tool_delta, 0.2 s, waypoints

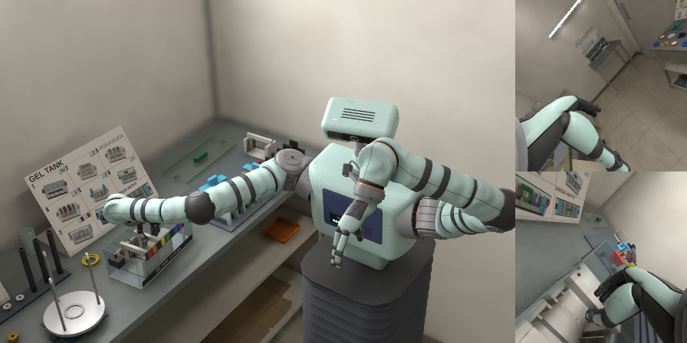R -403 1253 1603, 12 99 -2, 53 -5 85, 22, tips 13 22 105, 17 57 106, 3 57 106. L 150 852 1019, 0 100 0, 60 0 80, 81, tips 13 10 103, 18 -89 104, 3 -90 105. Base. Camera 2203, -2 54 84, 100 4 0

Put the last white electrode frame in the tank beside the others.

R499501485500500500502t500499500i501501500m500501500 L500500500 B500500500
